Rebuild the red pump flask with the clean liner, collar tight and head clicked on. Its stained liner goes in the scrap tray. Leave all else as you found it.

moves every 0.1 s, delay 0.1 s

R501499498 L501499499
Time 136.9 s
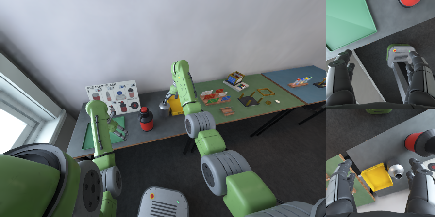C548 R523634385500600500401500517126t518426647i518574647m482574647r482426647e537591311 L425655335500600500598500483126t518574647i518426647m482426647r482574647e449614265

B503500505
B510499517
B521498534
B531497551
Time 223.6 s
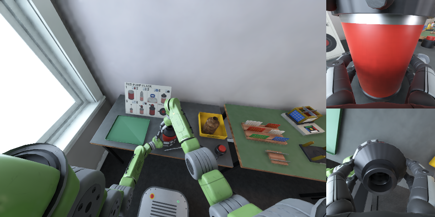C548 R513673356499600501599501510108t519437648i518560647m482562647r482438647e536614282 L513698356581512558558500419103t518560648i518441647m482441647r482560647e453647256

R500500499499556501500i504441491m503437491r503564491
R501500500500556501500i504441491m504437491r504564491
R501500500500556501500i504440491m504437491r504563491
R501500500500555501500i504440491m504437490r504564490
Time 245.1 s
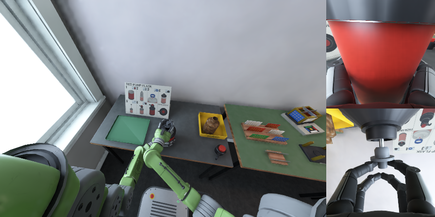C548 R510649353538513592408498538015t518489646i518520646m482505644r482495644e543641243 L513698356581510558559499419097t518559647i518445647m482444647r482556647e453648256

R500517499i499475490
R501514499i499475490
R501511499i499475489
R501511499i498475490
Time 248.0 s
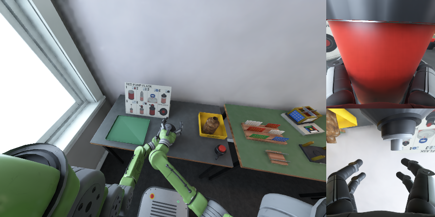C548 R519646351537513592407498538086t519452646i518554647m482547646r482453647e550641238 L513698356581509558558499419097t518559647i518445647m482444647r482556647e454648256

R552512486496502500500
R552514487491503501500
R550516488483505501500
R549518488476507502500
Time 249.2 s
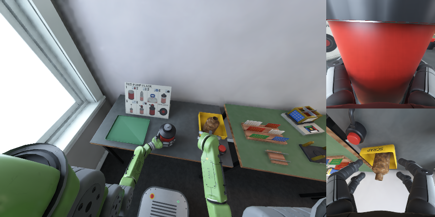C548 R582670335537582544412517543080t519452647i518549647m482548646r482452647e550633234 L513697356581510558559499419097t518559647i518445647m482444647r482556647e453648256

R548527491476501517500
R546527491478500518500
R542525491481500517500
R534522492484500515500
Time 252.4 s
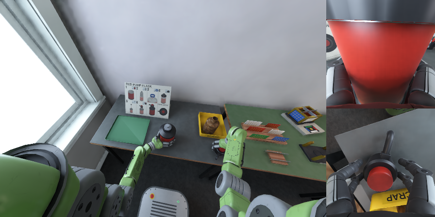C548 R609705328501600500408500540080t519452647i518549647m482548646r482452647e567631263 L513697356581510558559499419097t519559647i518445647m482444647r482556647e453648256

Rt500510500i500489500m500488500r500511500
Rt500510500i500488500m500488500r500511500
Rt500509500i500488500m500488500r500512500
Rt500510500i500489500m500495500r500510500
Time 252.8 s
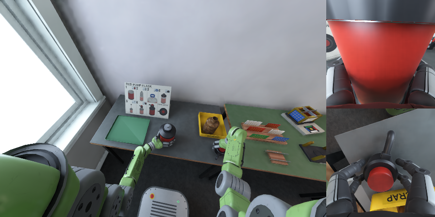C548 R609705328501600500408500540064t519460647i518540647m482539646r482460647e567631263 L512697356581510558559499419097t519559647i518445647m482444647r482556647e453648256

Rt500503500i500495499m500493499r500507499
Rt500516496i500476493m500473493r500527493
Rt500529490i500457482m500454481r500545482
Rt500536486i500450476m500447475r500552475
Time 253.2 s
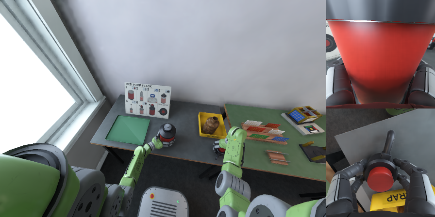C548 R609706328501600500408500540052t519466646i518534646m482535646r482464647e567631263 L512697356581510558559499419097t519559647i518445647m482444647r482556647e453648256

hold
R499496500t499534487m500449476
R499490500
R497482500
R492473501e497490498 Le500501501
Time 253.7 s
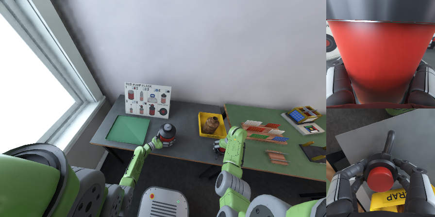C548 R609704328501600501408500540051t520467646i518534646m482535646r482465646e567631263 L512697355581510558559499419097t519559647i518445647m482444647r482556647e453648256

R483465504
R471462506
R462463509
R456465510
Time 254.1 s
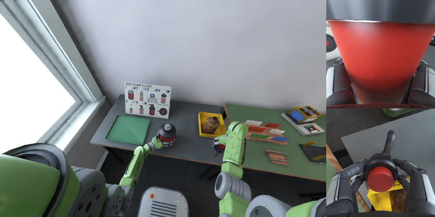C548 R602691329501600501408501540051t520467646i518534646m482535646r482465646e564627261 L512697356581510558559499419097t519559647i518445647m482444647r482556647e453648256

R454467511
R453468511
R452470511
R451471511500499501500
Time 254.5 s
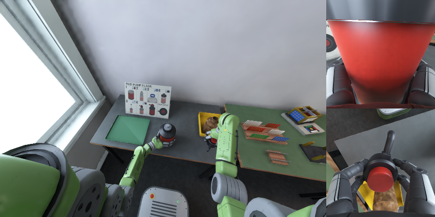C548 R585678334501600501408501540051t520467646i518534646m482535646r482465646e559624261 L513697356581509558559499419097t519559647i518445647m482444647r482556647e453648256

R451472511
R451473511
R451474511
R450475512
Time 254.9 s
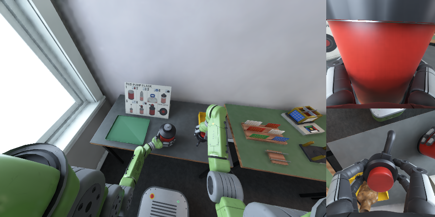C548 R565666338501600501408501539051t520467646i518534646m482535646r482465646e554620263 L513697356581509558559499419097t519559647i518445647m482444647r482556647e453648256

R450476512
R450477512
R450477511e484483517 Le500501501
R449477511e482482518
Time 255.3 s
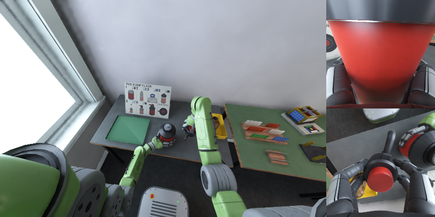C548 R545657344501600501408501539051t520467646i518534646m482535646r482465646e548615269 L513697356581510558559499419097t519559647i518445647m482444647r482556647e453648256

R449479511e481485520
R448480512e479486521
R452484511e479484519
R457488510e480485516
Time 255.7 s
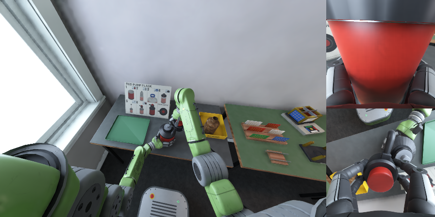C548 R524648349501600500408501539051t520467646i518534646m482535646r482465646e540609277 L513697355581509558559499419097t519559647i518445647m482444647r482556647e453648256

R466495507e484492513
R478501504e490499508
R490503502e495502503
R498502500
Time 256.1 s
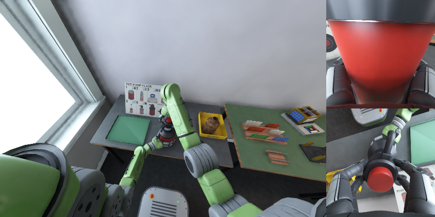C548 R509646352501600500408501539051t520467646i518534646m482535646r482465646e534605283 L513697355581509558559499419097t519559647i518445647m482444647r482556647e454648256

hold
hold
Ri501451477m501449476r501551476
Ri501451477m501449476r501551476
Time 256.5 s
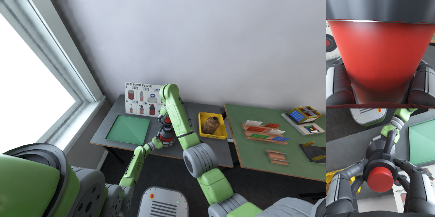C548 R509647353501600501408500539051t520467646i518534646m482535646r482465646e533605282 L513697355581509558559499419097t519559647i518445647m482444647r482556647e453648256

R501499499i501451477m501449476r501551476
R502499499i501451477m501449476r501551476
Ri501451477m501449476r501551476
Ri501451477m501449476r501551476
Ri501451477m501449476r501551476
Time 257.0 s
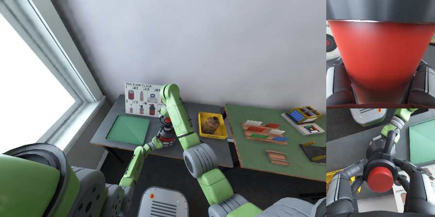C548 R509647353501600501408500539051t520467646i518534646m482535646r482465646e534605282 L513697355581509558559499419097t519559647i518445647m482444647r482556647e453648256

R500500499i501451477m501449476r501551476
R500504499i501451477m501449476r501551476
R499509498499500500500i502451477m501449476r502551476 Lt499471501i501547495m501546495r501456495
R499516498i502451478m502449476r502551476
R499521499499500500500i502451478m502449476r502551476
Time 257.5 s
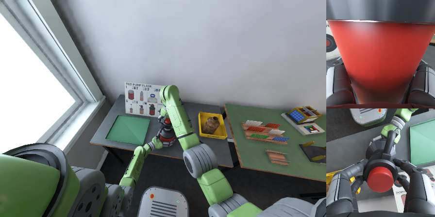C548 R509650352501600500408501539051t520467646i518534646m482535646r482465646e534607282 L513697355581509558559499419097t518559647i518445647m482444647r482556647e453648256

R500522499i502451477m502449476r502551476
R501519499i502451477m502449476r502551476
R501515499i502451478m502449476r502551476
R501510499i502451478m502449476r502551476
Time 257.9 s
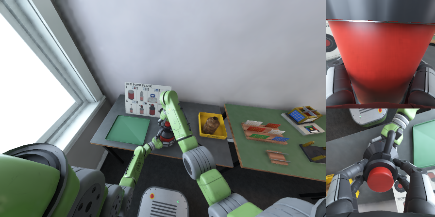C548 R509658352501600499408501539051t520467646i518534646m482535646r482465646e534612282 L513697355581509558559499419097t518559647i518445647m482444647r482556647e453648256

Ri502451478m502449476r502551476
Ri502451478m502449476r502551476
Ri502451478m502449476r502551476
Ri502451478m502449476r502551476
R500500498i502451478m502449476r502551476
R500503498i502451478m502449476r502551476
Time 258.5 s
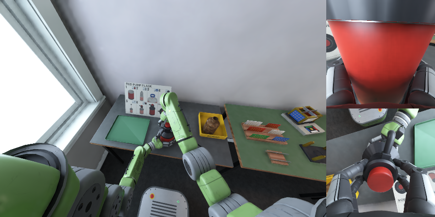C548 R509660352501600500408501539051t519467646i518534646m482535646r482465646e534613281 L513697355581509558559499419097t518559647i518445647m482444647r482556647e453648255

R500507498i502451478m502449476r502551476
R500509499i502451478m502449476r502551476
R500511498i502452478m502449476r502551476
R500514499i502452478m502449476r502551476
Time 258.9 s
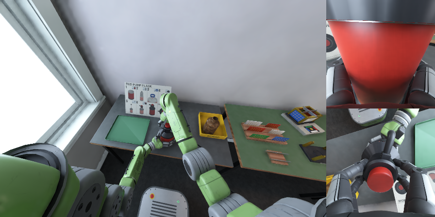C548 R508661353501600500408501539051t520466646i518534646m482535646r482464646e534614282 L513697355581509558559499419097t518559647i518445647m482444647r482556647e453648256

R500516499
R500517499
hold
Rm500451477r500551477
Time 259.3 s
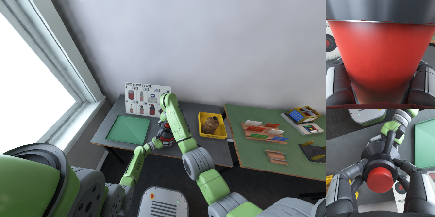C548 R508662354501600501408501539051t520466645i518533645m482534645r482464646e534614283 L512697357581509558558499419097t518559647i518445647m482444647r482555647e453648258

hold
R501516499
R501511499
R501506499
R501501499
R500497499
R500497499
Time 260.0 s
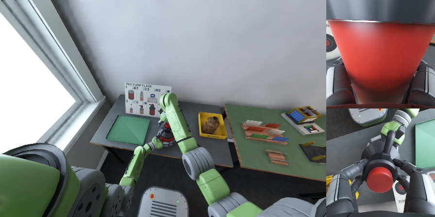C548 R509661353501600500408501539051t520466645i518533645m482534645r482464646e534614282 L513697356581509558558499419097t518559647i518446647m482444647r482556647e453648256

R500497499
hold
hold
Rt499518496i500473493m500472493r500529493 Lt500485502i500524501m500524501r500477501
Rt500499500i500499500m500499500r500501500 Lt500501500i500500501m500500501r500500501
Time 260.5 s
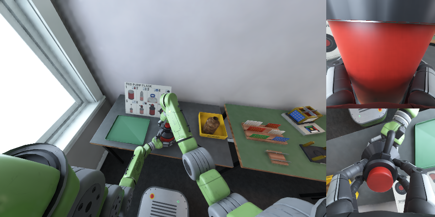C548 R509661352501600499408501539051t520466646i518533646m482534645r482464646e534614281 L513697355581509558559499419097t518559647i518445647m482444647r482556647e453648255

Ri500501500m500501500r500499500 Li500499500m500499500r500501500
Rt500499500i500501500m500501500r500499500 Lt500501500i500499500m500499500r500501500
Rt500499500i500501500m500501500r500499500 Li500500501m500500501
Rt500498500i500502500m500501500r500499500 Lt500501501i500499501m500499501r500501501
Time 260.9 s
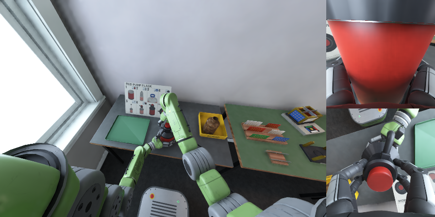C548 R508661352501600500408501539056t520463646i518536646m482537646r482461647e534613281 L513697355581510558559499419105t518563646i518442647m482440647r482559647e453648255

Rt499491500i500510500m500508500r500493500 Lt500506500i500491500m500492500r500509500
Rt499489500i500512500m500513500r500489499 Lt501511500i500484499m500485499r500516499
Rm500511500r500489499 Lt501510500i500482498m500486499
Ri500505500m500505500r500496500 Li500491499m500493499r500507500
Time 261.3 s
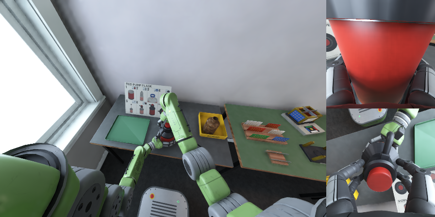C548 R508661352501600499408501539077t519453646i518546646m482548646r482452646e534613282 L513697355581510558558499419126t518573646i518426646m482426646r482573646e453648255

R501497499 Lt500501500i500499500
R501491499 L500499499i500504501
R501475499 L496499496
R501459499r500501500 L490498491t500499500i500502501
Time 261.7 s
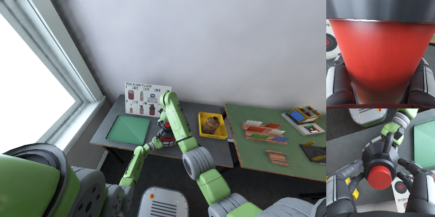C548 R509656352501600499408501539080t519452646i518548646m482549646r482451647e534611282 L512697355581510558558499419126t518575646i518426647m482426646r482574647e453648255

R500453499 L480497484
R500456498e498466504 L471496477e499501488
R500467498e499470502 L463496471e503499472
R500478499e499478502 L459495467i500500499e508499471
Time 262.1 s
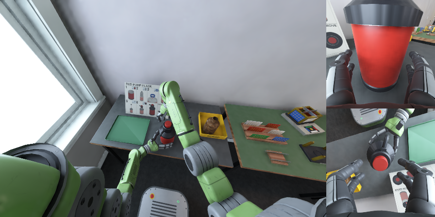C548 R508641352501600500408501539080t519452646i518548646m482549646r482452647e533603283 L503697348581510558558499419126t518574646i518427647m482426646r482574647e453648249

R501491499 L461496468
L467495474
L476497481i500499500
L485498488
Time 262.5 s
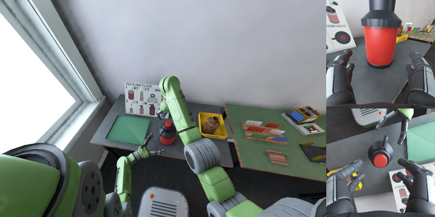C548 R509637353501600499408501539080t519452646i518548646m482549646r482452646e533596283 L488695337581510558559499419126t518574646i518427646m482426646r482574647e457647239

L493498494
hold
hold
hold
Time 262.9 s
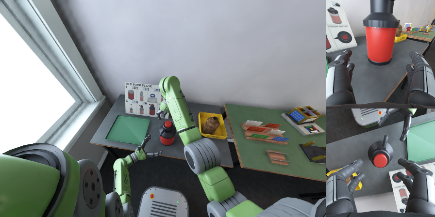C548 R509637352501600499408501539080t519452646i518548646m482549646r482452646e533596283 L485694335581510558558499419126t518574646i518426647m482426646r482574647e459646238

hold
hold
hold
hold
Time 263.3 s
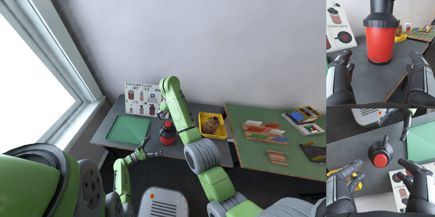C548 R509637352501600499408501539080t519452646i518548646m482549646r482452646e533596283 L485694335581510558558499419126t518574646i518426647m482426646r482574647e459646238

hold
hold
hold
hold
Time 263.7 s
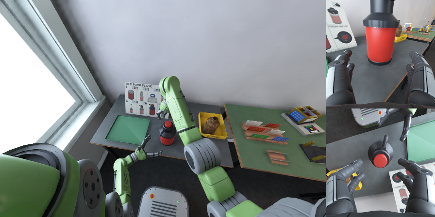C548 R509637352501600499408501539080t519452646i518548646m482549646r482452646e533596283 L485694335581510558558499419126t518574646i518426647m482426646r482574647e459646238

done
